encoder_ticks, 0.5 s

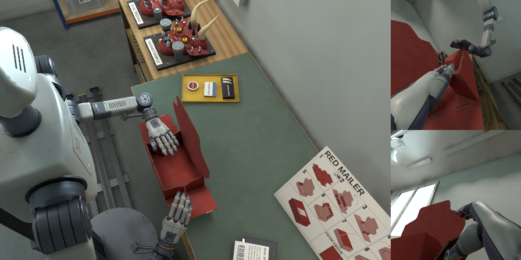R joints -9 38 -48 83 20 75 21, 336 -122 121, 57 82 -2, 23 -13 96, 96, tips 12 -10 124, 21 102 125, 4 102 126, -12 103 122, -28 102 104. L joints -7 18 0 82 93 -83 -93, 357 145 10, -4 -60 -80, -20 79 -58, 29, tips 52 -105 74, 27 -144 96, 4 -153 102, -17 -145 98, -40 -123 86. Torso joints 870. Camera 254 -497 1181, 20 50 -84, 93 -37 0
1940,2479,1505,2988,2271,2903,2288,96,12,-10,124,21,102,125,4,102,126,-12,103,122,-28,102,104,1973,2253,2045,2986,3106,1104,988,29,52,-105,74,27,-144,96,4,-153,102,-17,-145,98,-40,-123,86,870

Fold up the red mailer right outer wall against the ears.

1911,2503,1542,2972,2282,2924,2248,92,24,-4,125,21,104,125,4,104,126,-12,105,122,-27,101,104,1976,2249,2039,2974,3096,1110,986,30,51,-104,77,27,-144,96,4,-153,102,-17,-145,98,-40,-122,87,869
